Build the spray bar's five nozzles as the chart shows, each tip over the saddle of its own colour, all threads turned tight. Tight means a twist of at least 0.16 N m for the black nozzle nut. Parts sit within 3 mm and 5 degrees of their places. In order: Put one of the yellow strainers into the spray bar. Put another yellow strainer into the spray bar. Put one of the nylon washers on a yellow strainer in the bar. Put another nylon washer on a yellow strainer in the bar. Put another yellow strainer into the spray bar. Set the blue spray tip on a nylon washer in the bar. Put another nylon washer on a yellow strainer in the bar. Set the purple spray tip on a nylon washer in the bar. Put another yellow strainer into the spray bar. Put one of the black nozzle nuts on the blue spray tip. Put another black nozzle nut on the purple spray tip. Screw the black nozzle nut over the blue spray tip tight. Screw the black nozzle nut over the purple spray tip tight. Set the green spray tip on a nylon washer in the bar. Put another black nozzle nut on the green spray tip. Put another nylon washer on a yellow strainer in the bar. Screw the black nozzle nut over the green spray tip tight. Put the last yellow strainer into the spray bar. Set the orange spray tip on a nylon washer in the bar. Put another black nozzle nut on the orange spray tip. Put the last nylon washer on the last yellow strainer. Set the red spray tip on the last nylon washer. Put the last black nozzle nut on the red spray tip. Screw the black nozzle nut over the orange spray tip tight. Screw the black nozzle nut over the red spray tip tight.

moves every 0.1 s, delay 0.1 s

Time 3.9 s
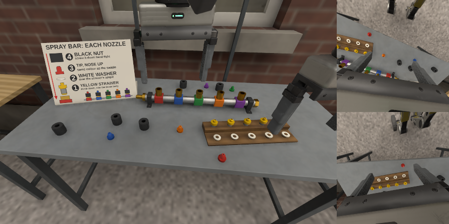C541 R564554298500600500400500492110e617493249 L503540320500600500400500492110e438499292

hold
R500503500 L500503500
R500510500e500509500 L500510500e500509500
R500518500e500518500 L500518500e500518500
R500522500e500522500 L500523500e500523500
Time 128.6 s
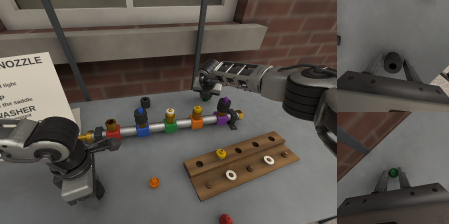C541 R545605398517585549594500467015e569541309 L452607290500600500538500408060e385535271

hold
R500500500500500500495
R499496499
R498489497500500500504
R492482492500491500500
R483479485500475500500
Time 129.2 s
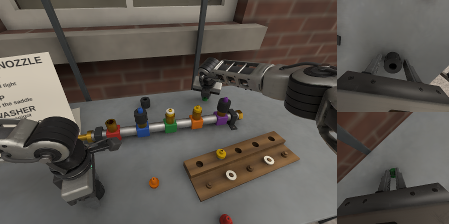C541 R545603397517585549594500467015e570539309 L452607290500600500538500408060e385535271

R477477480500461500500e538484490
R474477477500452500500e536487487 Le499499500
R474478477500449500500
R475480477500449501500
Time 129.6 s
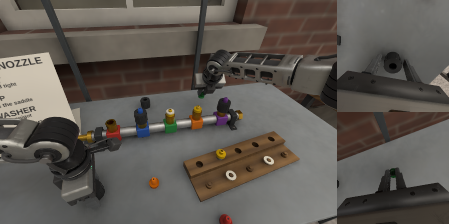C541 R535592388486585551596499527015e587532304 L452607290500600500538500408060e385535271

R477482477499450501500
R479484477500451500500
R480483477500451500500
R480483475500449500500
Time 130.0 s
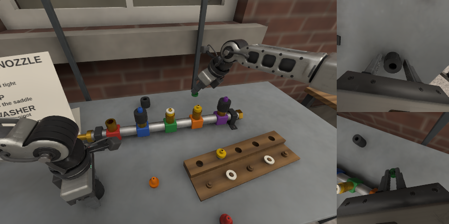C541 R525584378456585528553500585015e588535303 L452606290500600500538500408060e385535271

R479483473500447500500
R480482471501446500500
R480481469501446500500
R480479467500446500500
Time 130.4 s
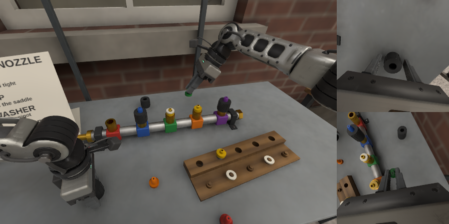C541 R518577368448585494488500599015e578535307 L452606290500600500538500408060e385535271

R480479467500451499500
R482482472500469499500
R486488479500487500500
R491494487
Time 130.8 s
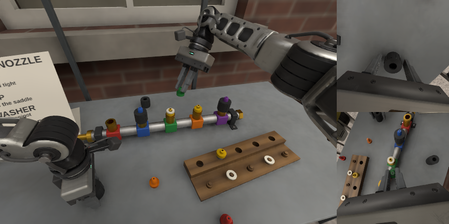C541 R509568355463585463429500571015e560530310 L452606290500600500538500408060e385535271

R495498494
R497500498
R499501500500500500500
hold
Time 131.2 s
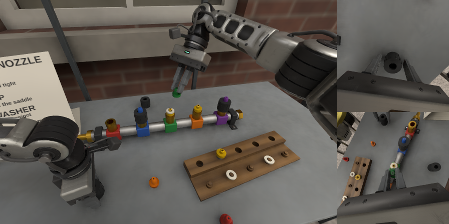C541 R506567351464585462427500569015e562529310 L452606290500600500538500408060e385535271

hold
hold
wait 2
R493508492
R486517485
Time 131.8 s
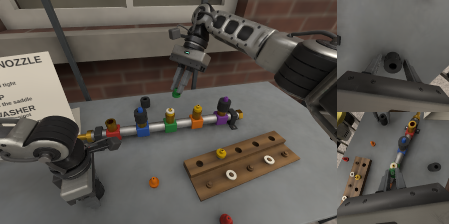C541 R506567351464585462427500569015e562530310 L452606290500600500538500408060e385535271

R488520487
R493518493
R498514497
R500510499
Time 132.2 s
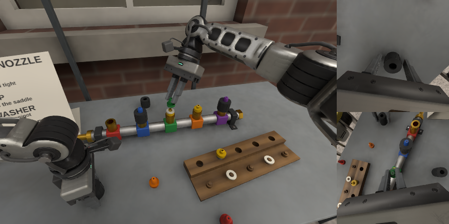C541 R502574346464585462427500569015e565534310 L452606290500600500538500408060e385535271

R500507500
R500506500
R500505500
hold
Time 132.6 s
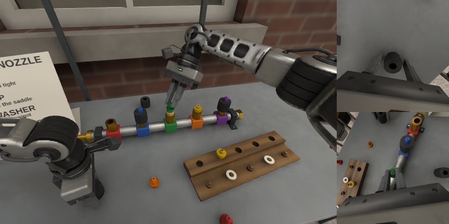C541 R502578346463585462427499569015e565536310 L452606290500600500538500408060e385535271

R500501500
hold
hold
R500500500500500500530 L500500500500500500475
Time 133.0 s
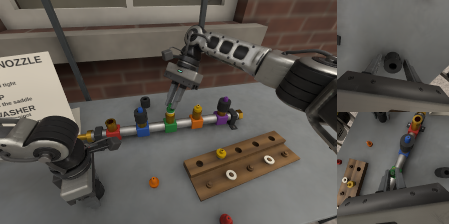C541 R502579346464585462427500569015e565536310 L452606290500600500538500408060e385535271

hold
hold
hold
R500495500 L501496502
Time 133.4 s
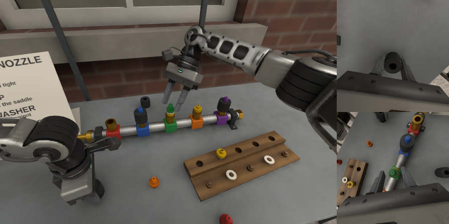C541 R502579346464585462427500569045e565536310 L452606290500600500538500408040e385535271

R500487500 L503490504501500500494
R505480498501499499500 L509483509501494500500
R514476493501497498500 L516478518500483500500e516488518
R525479488503494498500e523485496 L523475526499470500500e522484525
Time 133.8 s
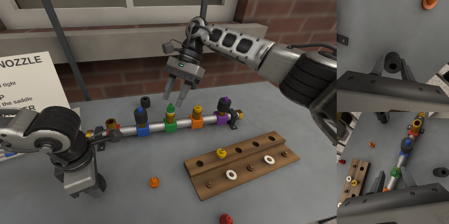C541 R503573345465586462427500568045e566534310 L455601293500600500545500411040e386533272

R534490485504491497500 L529473532500458500500
R539500483506489495500 L531473534501450500500
R540505482507488495500 L530474533500446500500
R539507482507487495500 L528475532500445500500
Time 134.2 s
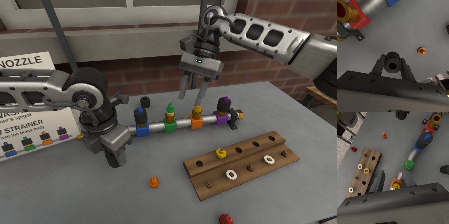C541 R520570338476591466417499555045e583530305 L468588308500600499594500465040e400526286

R539509483507486495500 L528477532501445500500e531485518
R539510484508486495500 L528478532501445500500e532484516
R538511484509485496500 L529478532500445500500e535485515
R537512484509485496500 L530478533500446500500
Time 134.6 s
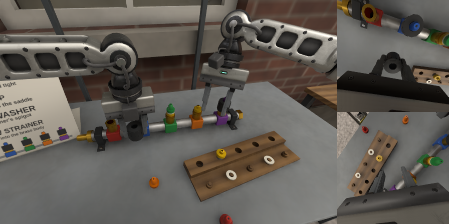C541 R535573331488595473408499539045e593530300 L479580321500600499593500536040e411521292

R537513485509485496500 L531478535501446500500
R537513485509486497500 L532478537501450500500
R537513485509486498500 L533479538501456500500
R536514485509487499500 L530485534501469500500
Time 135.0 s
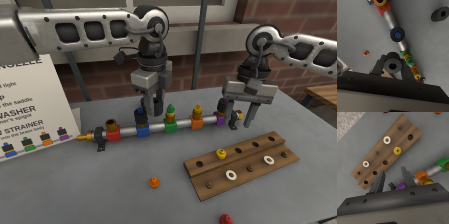C541 R551579325497599485402500518045e607532290 L493570336500600499543501590040e429516297

R536514485508487499500 L523493527501485500500
R535515485507488499500 L515499518
R534516484506490500500 L507503509
R531515485505493500500 L502504504
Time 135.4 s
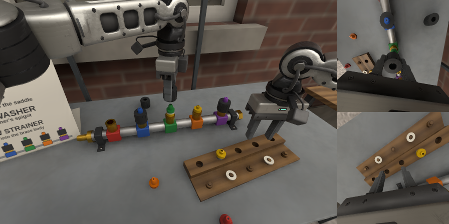C541 R566586318500600497400500499045e619534275 L502568346500600500523500597040e447516299

R527514487
R520511491
R512508494
R507505497
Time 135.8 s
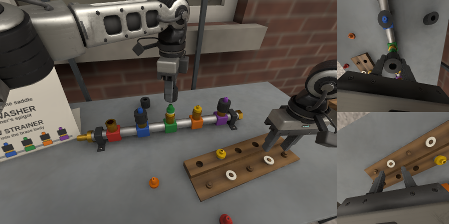C541 R577591313500600500400500494045e626535260 L502568346500600500523500597040e448517299

R503503499
L500500500
R500501500
hold
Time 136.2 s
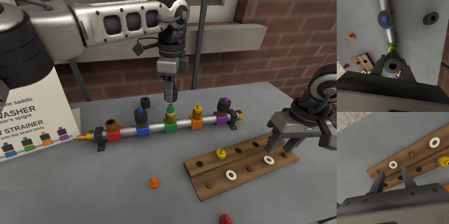C541 R578592313500600500400500495045e627536259 L502568346500600500523500597040e448517299

hold
hold
R499505500 L500509500500477500500
R499511499 L500518500500458500500
R500513499 L500522500500467499500
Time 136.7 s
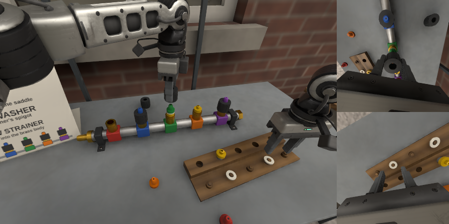C541 R578593313500600500400500495045e626536259 L502570347500600500511500599040e448517299

R500513500 L500521499500485499500
R500513500 L499519499500495500500
R500513500 L500516500
R500513500 L500515500
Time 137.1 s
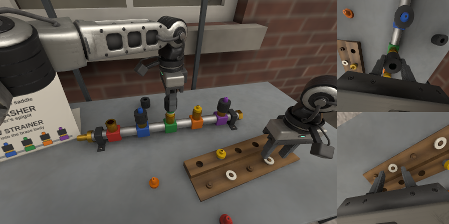C541 R578599312500600500400500495045e626537260 L502579346500600500479500598040e446521300

R500512500 L500513500500502500500
R500509500 L500510500500511500500
R500506500 L500507500500523500500
L500505500500539500500
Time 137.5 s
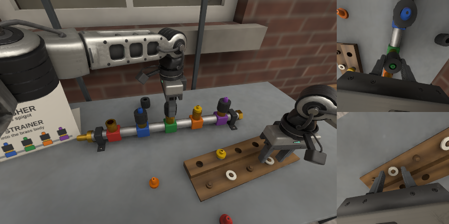C541 R578604312500600500400500495045e626538260 L502584346500600500485500599040e446524301

R500501500 L500504500500552500500
L501506500499557500500
R500500500 L501503500499558500500
L501502500500559500500
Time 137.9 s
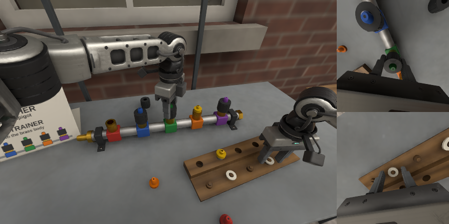C541 R578605312500600500400500495045e626538260 L502586346500600500561500579040e446526301

L501502500500559500500
L501502499500559500500
L501502499500559500500
L501502499500559500500
